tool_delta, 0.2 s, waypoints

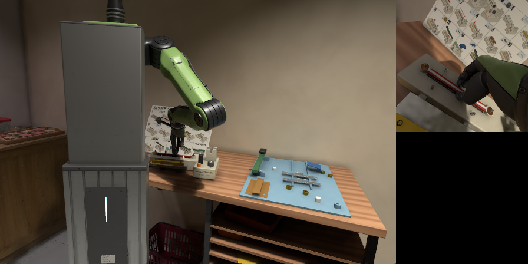R -103 337 1163, -6 100 -5, 9 5 99, 15, tips 15 33 124, 24 62 125, 6 64 125, -10 40 66. Base. Camera 1235, 1 20 98, 100 -4 0

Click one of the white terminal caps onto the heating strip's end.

R500500500500500500500t500499501i500500500m500498500r500500500 B500500500
